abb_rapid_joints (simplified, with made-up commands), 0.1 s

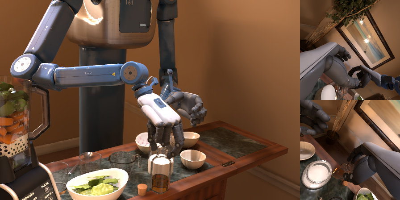R joints 24 39 -35 104 32 -65 23, 733 -252 1066, 1 -1 -100, 96 26 1, 52, tips 21 30 176, 34 103 178, 9 103 178, -14 57 94, -30 55 85. L joints -2 10 -39 105 -60 -18 156, 653 -113 1167, 50 -87 0, -87 -50 0, 96, tips 21 -8 177, 29 -125 178, 6 -125 178, -18 -126 173, -38 -125 155. Torso joints 693. Camera 1509 -935 1551, -75 59 -29, 60 79 6
T_ROB_R: MoveAbsJ [24.2,39.3,-34.8,104.0,31.7,-65.4,22.6], v10, fine, tool0;
T_ROB_R: g_MoveTo 52.2;
T_ROB_R: Set_thumb [21.3,29.6,176.3];
T_ROB_R: Set_index [33.6,103.3,177.8];
T_ROB_R: Set_middle [8.7,102.8,177.9];
T_ROB_R: Set_ring [-13.8,57.3,94.0];
T_ROB_R: Set_little [-30.0,55.1,84.5];
T_ROB_L: MoveAbsJ [-1.5,10.1,-38.5,105.1,-60.1,-18.3,155.8], v10, fine, tool0;
T_ROB_L: g_MoveTo 96.0;
T_ROB_L: Set_thumb [21.2,-7.8,176.8];
T_ROB_L: Set_index [29.5,-125.4,178.2];
T_ROB_L: Set_middle [5.9,-124.7,177.8];
T_ROB_L: Set_ring [-17.6,-126.0,172.6];
T_ROB_L: Set_little [-38.2,-125.4,155.4];
Set_torso [693.0];

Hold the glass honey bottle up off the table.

T_ROB_R: MoveAbsJ [24.2,39.3,-34.8,103.9,31.6,-65.4,22.6], v10, fine, tool0;
T_ROB_R: g_MoveTo 48.0;
T_ROB_R: Set_thumb [21.3,32.6,176.3];
T_ROB_R: Set_index [33.6,100.3,177.8];
T_ROB_R: Set_middle [8.7,99.8,177.9];
T_ROB_R: Set_ring [-13.9,57.4,94.3];
T_ROB_R: Set_little [-30.1,54.7,84.6];
T_ROB_L: g_MoveTo 95.8;
T_ROB_L: Set_thumb [21.2,-7.5,176.8];
T_ROB_L: Set_index [29.5,-125.2,178.2];
T_ROB_L: Set_middle [5.8,-123.9,177.8];
T_ROB_L: Set_ring [-17.6,-125.9,172.6];
T_ROB_L: Set_little [-38.6,-129.1,154.8];
